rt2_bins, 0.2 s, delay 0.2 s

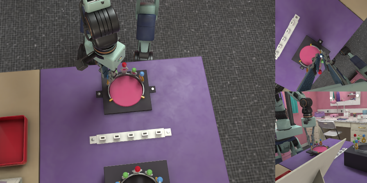R 465 27 84, 1 1 -100, -46 -89 -1, 13. Camera 866 126 947, -38 0 -93, -11 99 4

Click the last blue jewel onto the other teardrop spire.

0 128 128 129 128 128 128 255
